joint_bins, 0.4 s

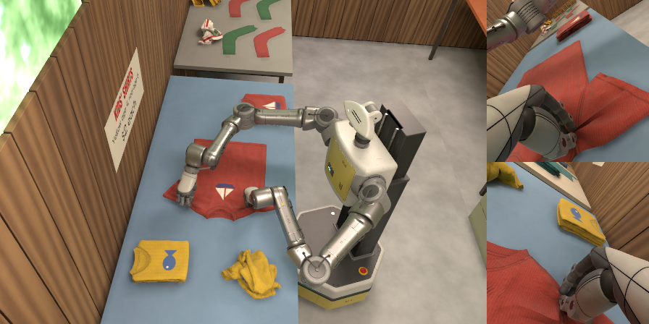R joints 75 43 -62 83 81 -58 4, 776 -95 15, 0 0 -100, 65 76 0, 0, tips 18 46 132, 24 61 134, 6 63 134, -11 61 131. L joints 63 45 -52 125 85 -69 -2, 508 2 16, 1 -1 -100, 0 100 -1, 1, tips 18 -46 132, 24 -63 134, 6 -63 134, -11 -62 132. Torso joints 502. Base. Camera 946 1076 1590, -22 -63 -74, -96 29 4

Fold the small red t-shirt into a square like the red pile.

128 128 128 128 128 128 128 10 128 128 130 128 132 128 128 126 129 128 122 128 129 128 128 128 128 128 128 13 128 129 129 129 123 129 128 131 129 128 134 128 128 128 128 128
